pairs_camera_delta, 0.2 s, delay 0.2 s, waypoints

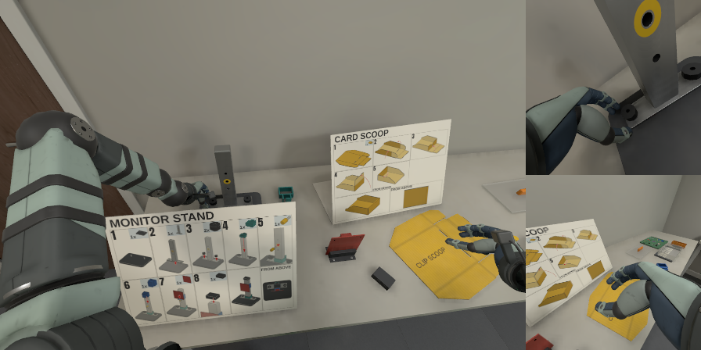R 423 134 512, -37 6 93, 87 -34 36, 34, tips 13 16 105, 20 62 105, 5 62 105, -8 34 55. L -193 89 816, 26 64 72, 18 70 -69, 35, tips 14 -15 104, 20 -61 105, 6 -62 105, -8 -34 55. Base. Head 23 46. Camera 692, 0 -70 -72

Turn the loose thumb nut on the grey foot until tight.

R: position x=+0 y=+0 z=+3 rotation rx=-0.1 ry=+0.0 rz=+0.0 thumb thumb_x=+0 thumb_y=+0 thumb_z=+0 index index_x=+0 index_y=+0 index_z=+0 middle middle_x=+0 middle_y=+0 middle_z=+0 ring ring_x=+0 ring_y=+0 ring_z=+0 | L: position x=+40 y=-14 z=+14 rotation rx=-0.2 ry=+0.0 rz=+0.5 grip=-3 thumb thumb_x=-1 thumb_y=-2 thumb_z=+0 index index_x=+0 index_y=+1 index_z=-1 middle middle_x=+0 middle_y=+0 middle_z=+0 ring ring_x=+0 ring_y=+0 ring_z=-1 | base forward=+0 left=+1 turn_left=+0.1
